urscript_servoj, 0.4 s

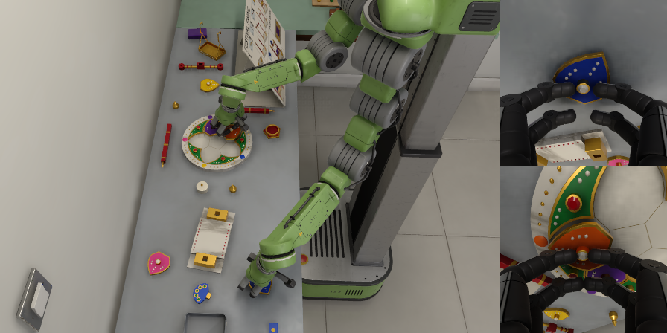R joints -24 -7 23 73 132 107 129, 446 -99 33, 12 -21 -97, 75 65 -5, 10, tips 18 -14 131, 18 12 131, -18 6 129, -18 -7 129. L joints 53 -11 21 78 46 -103 -141, 337 431 13, 21 -12 -97, 50 87 0, 18, tips 18 17 130, 18 -17 131, -18 -16 131, -18 17 130. Torso joints 828. Base. Camera 331 933 1269, 2 -58 -82, -100 -4 0
servoj([-0.4246, -0.1193, 0.4012, 1.2810, 2.3021, 1.8652, 2.2583]) # right
rq_move(234) # right
set_thumb([0.018, -0.014, 0.131]) # right
set_index([0.018, 0.012, 0.131]) # right
set_middle([-0.018, 0.006, 0.129]) # right
set_ring([-0.018, -0.007, 0.129]) # right
servoj([0.9169, -0.2006, 0.3650, 1.3540, 0.8079, -1.7965, -2.4635]) # left
rq_move(218) # left
set_thumb([0.018, 0.017, 0.130]) # left
set_index([0.018, -0.017, 0.131]) # left
set_middle([-0.018, -0.016, 0.131]) # left
set_ring([-0.018, 0.017, 0.130]) # left
set_torso([0.828])
set_base([0.000, 0.000, 0.0000])

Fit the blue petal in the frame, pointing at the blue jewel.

servoj([-0.4249, -0.1116, 0.3813, 1.2683, 2.3184, 1.8313, 2.2805]) # right
rq_move(255) # right
set_thumb([0.018, -0.010, 0.129]) # right
set_index([0.018, 0.007, 0.128]) # right
set_middle([-0.018, 0.005, 0.129]) # right
servoj([0.9158, -0.1976, 0.3581, 1.3489, 0.7998, -1.7809, -2.4719]) # left
rq_move(241) # left
set_thumb([0.018, 0.012, 0.130]) # left
set_index([0.018, -0.009, 0.131]) # left
set_middle([-0.018, -0.010, 0.131]) # left
set_ring([-0.018, 0.009, 0.130]) # left
set_base([0.000, 0.000, 0.0002])
